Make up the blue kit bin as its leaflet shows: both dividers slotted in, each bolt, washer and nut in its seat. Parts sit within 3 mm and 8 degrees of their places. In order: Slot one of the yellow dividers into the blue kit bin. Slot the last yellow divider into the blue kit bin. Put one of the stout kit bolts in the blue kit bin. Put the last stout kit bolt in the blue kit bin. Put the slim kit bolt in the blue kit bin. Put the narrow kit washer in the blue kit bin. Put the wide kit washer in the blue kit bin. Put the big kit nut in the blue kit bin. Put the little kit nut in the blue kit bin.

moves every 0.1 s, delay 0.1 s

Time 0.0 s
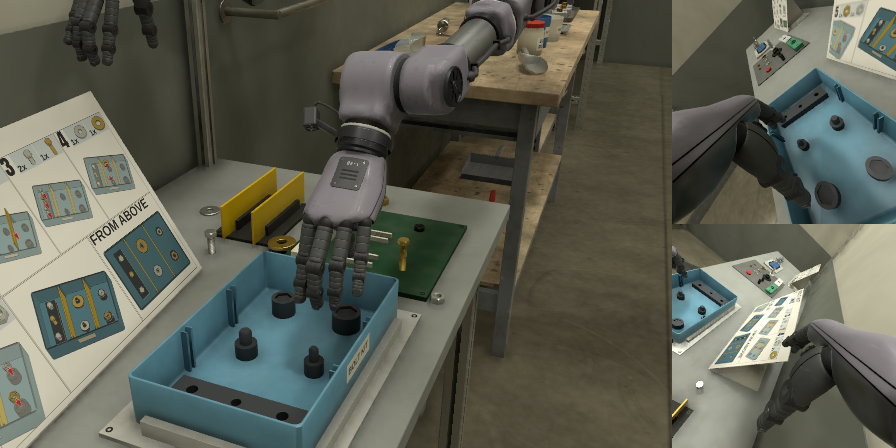C526 R423555500500600500461500408096t515488623i526605624m505606625r484606622l460602603e457539592 L497603423500600500539500592096t515512623i526395624m505394625r484394622l460398603e562532502

hold
R506503499
R514508498498499499500
R527514498497499498500
R537520500497500498500
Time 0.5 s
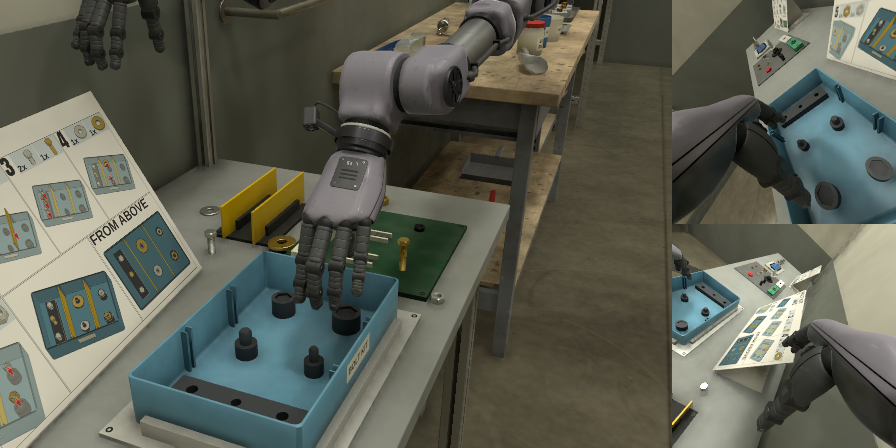C526 R427557499501600498462499407096t515488623i526605624m505606625r484606622l460602603e460541592 L497603423500600500539500592096t515512623i526395624m505394625r484394622l460398603e562532502

R542525504
R542527511500500500500
R533524515502500501500
R524519516503501502500
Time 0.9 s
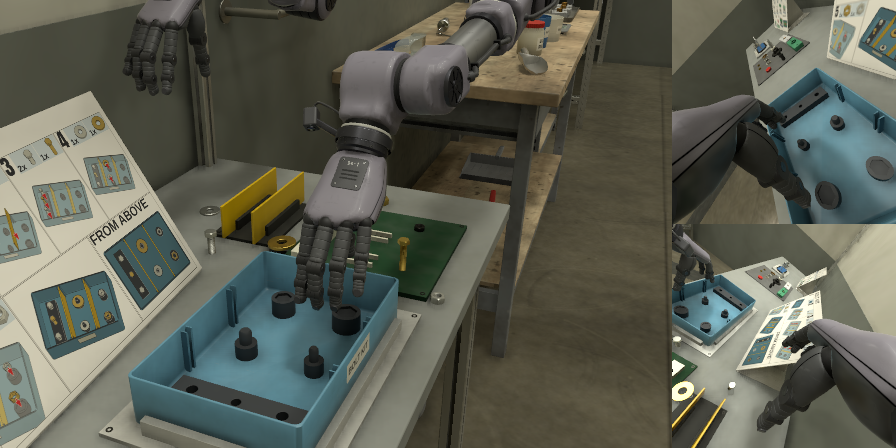C526 R444567502502600497462498408096t515488623i526605624m505606625r484606622l460602603e485547591 L497603423500600500539500592096t515512623i526395624m505394625r484394622l460398603e562532502

R513511511503501502500
R505504505
R500501501
hold
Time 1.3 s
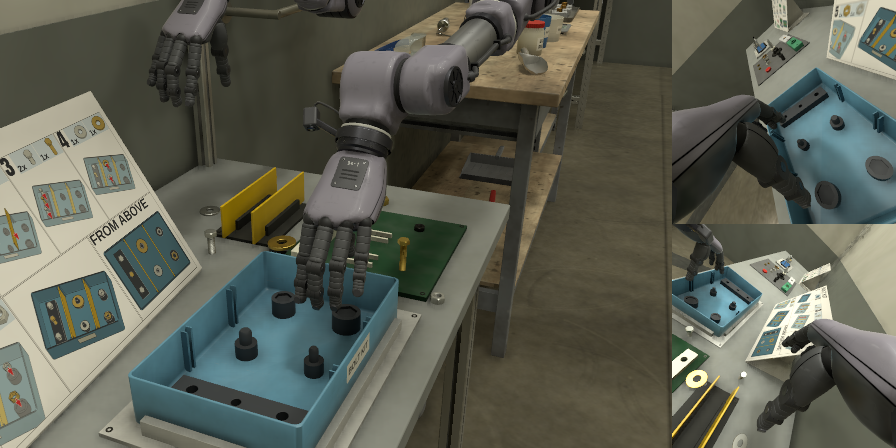C526 R449571506500600500461500408096t515488623i526605624m505606625r484606622l460602603e499547593 L497603423500600500539500592096t515512623i526395624m505394625r484394622l460398603e562532502

hold
L507502496499499499500
L519504490498498497500
L535507481496497494500
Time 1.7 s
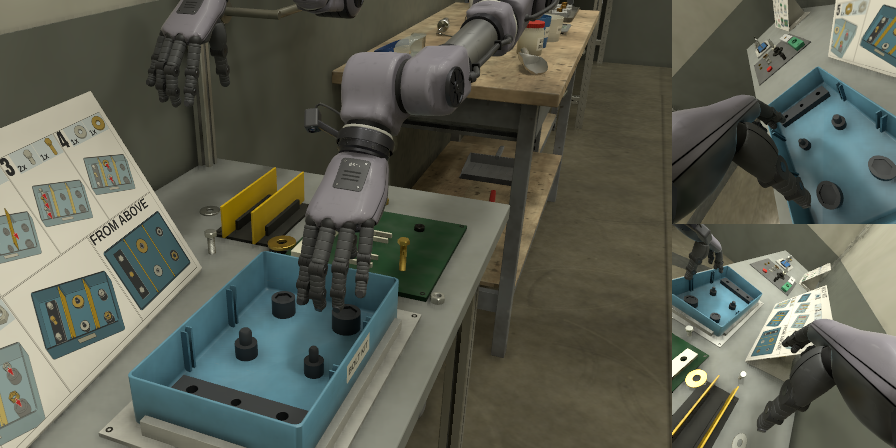C526 R449571506500600500461500408096t515488623i526605624m505606625r484606622l460602603e498547593 L499603422501600499538500593096t515512623i526395624m505394625r484394622l460398603e562532502

L547509474494495493500
L550506469488492495500
L549501467480489498500
L541495470475489501500
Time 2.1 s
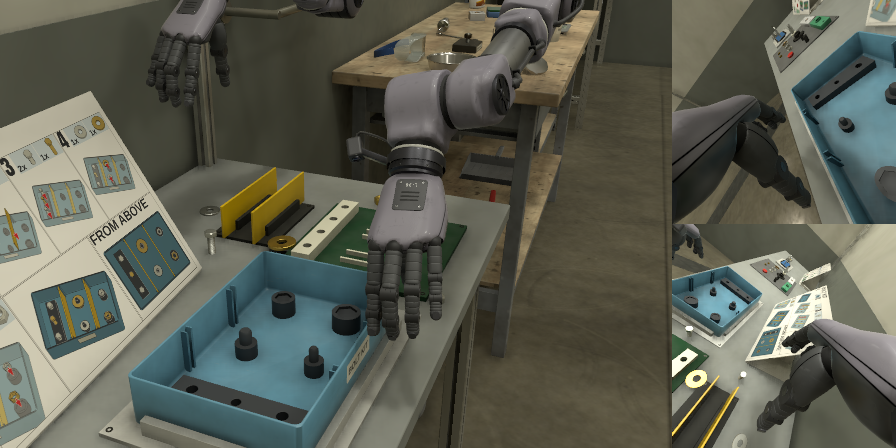C526 R449571506500600500461500408096t515488623i526605624m505606625r484606622l460602603e498547593 L515606412509599490531507595096t515512623i526395624m505394625r484394622l460398603e570534500

L534490475473492504500
L528484481472497507500
L522479488472503509500
L514479497475508509500
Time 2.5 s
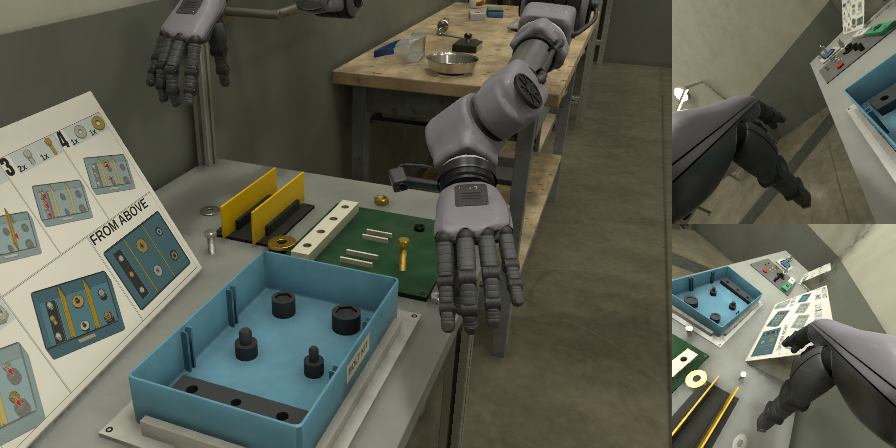C526 R449571506500600500461500408096t515488623i526605624m505606625r484606622l460602603e498547593 L532600399505587452519547586096t515512623i526395624m505394625r484394622l460398603e577539506

L509480505479513509500
L505483512485515508500
L502490514492513506500
L500495513496510503500
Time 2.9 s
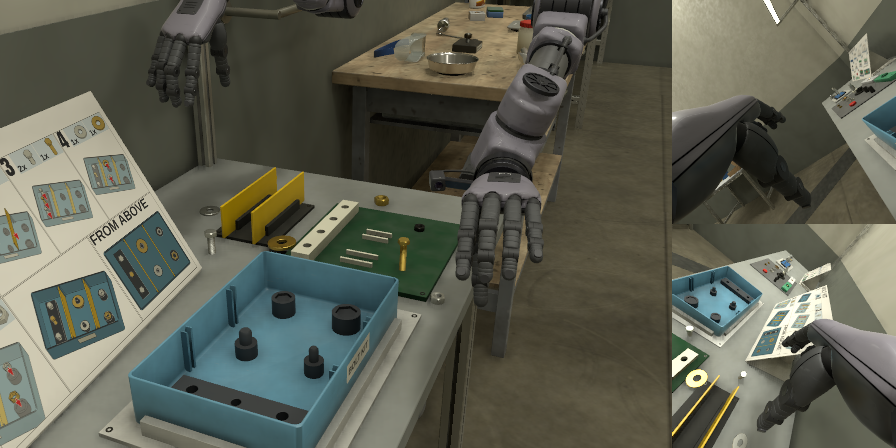C526 R449571506500600500461500408096t515488623i526605624m505606625r484606622l460602603e498547593 L534592400485571432525570567096t515512623i526395624m505394625r484394622l460398603e585544516

L498501513499509502500e519503504
L498501513500509502500e524501499
L503497509499506502500e523500497
L503495503e514499498
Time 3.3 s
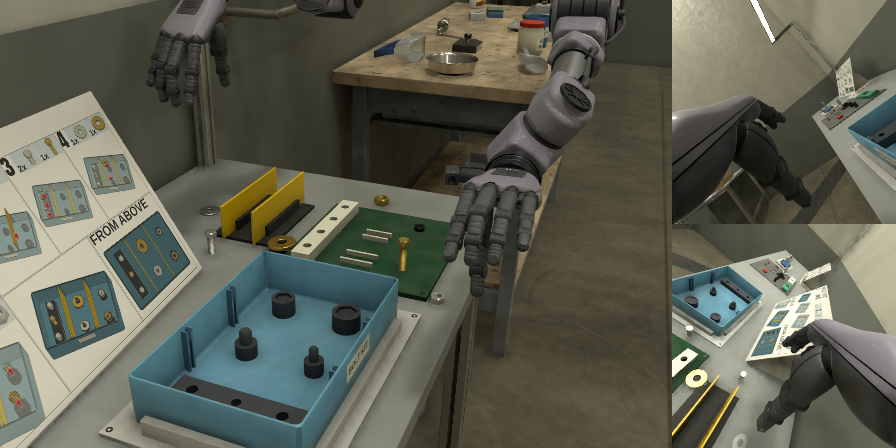C526 R449571506500600500461500408096t515488623i526605624m505606625r484606622l460602603e498547593 L534592406475570433532571562096t515512623i526395624m505394625r484394622l460398603e592546518

L501498500
hold
hold
L500500500
hold
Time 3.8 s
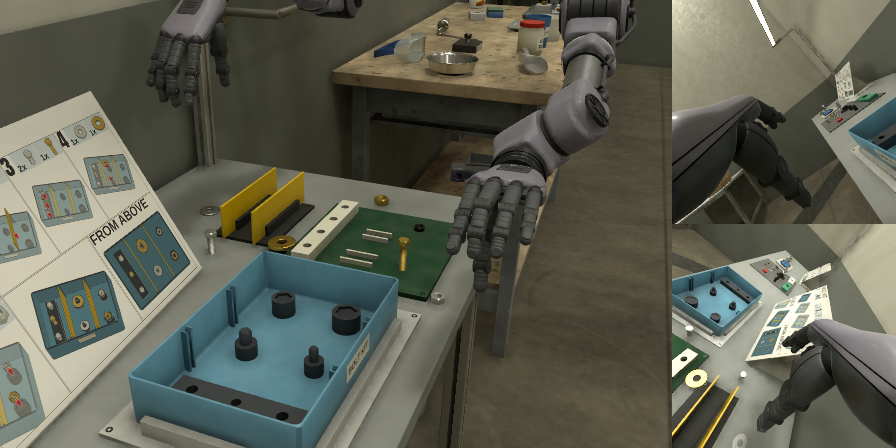C526 R449571506500600500461500408096t515488623i526605624m505606625r484606622l460602603e498547593 L534591406473569433532572561096t515512623i526395624m505394625r484394622l460398603e595545517

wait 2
L500500502499501500500
L499500504498502501500
L499500506498503501500
L499500508498504502500
L499501511498506502500
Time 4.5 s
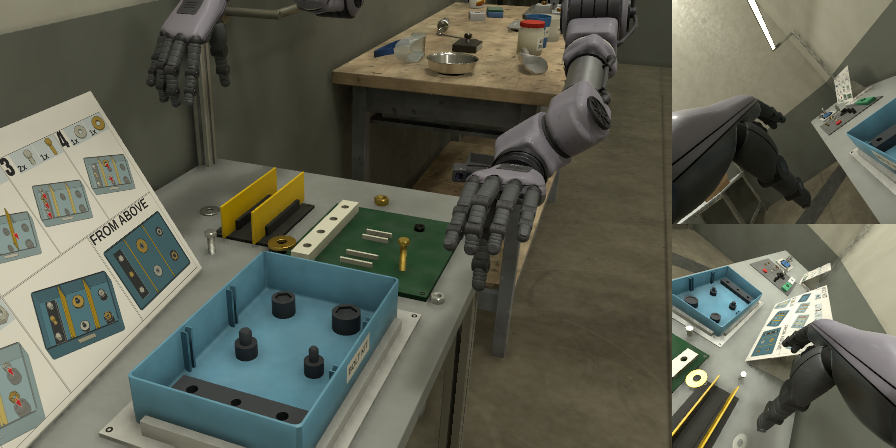C526 R449571506500600500461500408096t515488623i526605624m505606625r484606622l460602603e498547593 L534591407471567432532574559096t515512623i526395624m505394625r484394622l460398603e596545518

L499502514499507501500
L498502515499508501500
L498503517500509501500
L500505520502511501500
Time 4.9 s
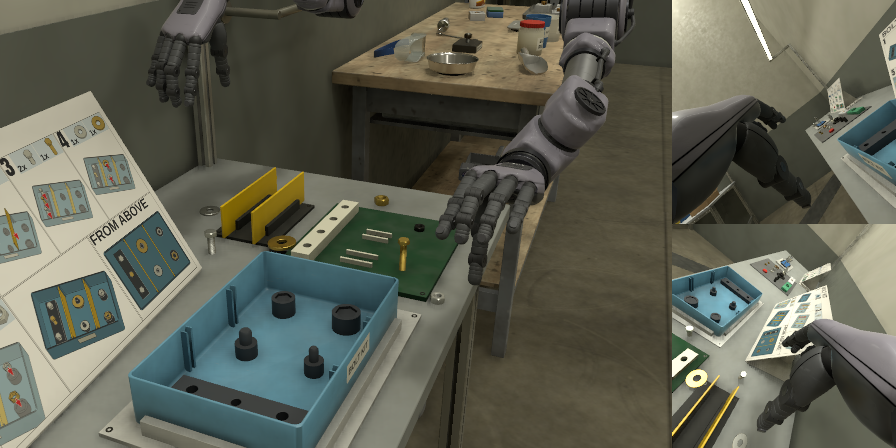C526 R449571506500600500461500408096t515488623i526605624m505606625r484606622l460602603e498547593 L533591412464565433535576555096t515512623i526395624m505394625r484394622l460398603e597546522

L501507523504511500500
L503509524505511498500
L506511526507511497500
L509513526509510496500
